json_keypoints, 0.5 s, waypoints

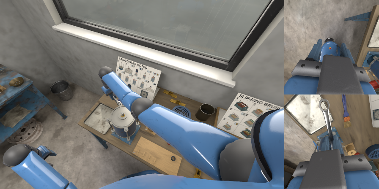R 642 68 254, 0 0 -100, 49 -87 0, 13. L 333 443 223, 13 12 -99, 67 -75 0, 58. Base. Head -13 53. Camera 103 -14 953, 59 -13 -80, -22 -98 0
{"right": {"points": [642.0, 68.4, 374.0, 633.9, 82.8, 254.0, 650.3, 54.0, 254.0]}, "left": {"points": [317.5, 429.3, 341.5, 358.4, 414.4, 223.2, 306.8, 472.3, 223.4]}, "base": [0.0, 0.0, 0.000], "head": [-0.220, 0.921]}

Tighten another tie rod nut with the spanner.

{"right": {"points": [644.6, 58.8, 373.8, 641.0, 67.4, 253.8, 649.0, 49.0, 253.9]}, "left": {"points": [317.6, 428.2, 341.9, 358.6, 413.5, 223.6, 307.0, 471.3, 223.9]}, "base": [-0.3, -0.4, -0.001], "head": [-0.218, 0.920]}
